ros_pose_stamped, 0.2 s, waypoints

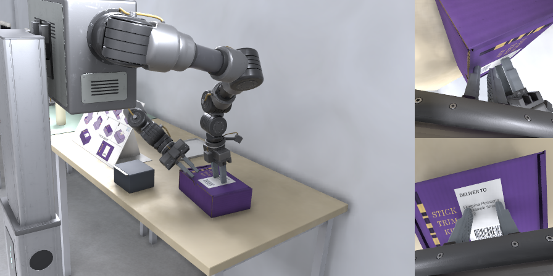R 519 -46 93, 20 -1 -98, -6 -100 0, 41. L 453 25 96, 41 -74 -53, 76 -4 65, 13. Base. Camera -340 -1161 716, 55 77 -32, 82 -56 6
right_pose: {position: {x: 0.5188, y: -0.0460, z: 0.0931}, orientation: {x: 0.994, y: -0.030, z: 0.101, w: 0.004}}
right_gripper: {position: 0.0407}
left_pose: {position: {x: 0.4525, y: 0.0249, z: 0.0964}, orientation: {x: 0.719, y: 0.498, z: -0.046, w: 0.482}}
left_gripper: {position: 0.0134}
base: {forward: 0.0000, left: 0.0000, turn_left: 0.000}

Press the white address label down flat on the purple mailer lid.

right_pose: {position: {x: 0.5437, y: -0.0473, z: 0.0930}, orientation: {x: 0.988, y: -0.029, z: 0.154, w: 0.005}}
left_pose: {position: {x: 0.4526, y: 0.0256, z: 0.0909}, orientation: {x: 0.722, y: 0.500, z: -0.044, w: 0.475}}
left_gripper: {position: 0.0142}
base: {forward: -0.0001, left: 0.0000, turn_left: 0.000}
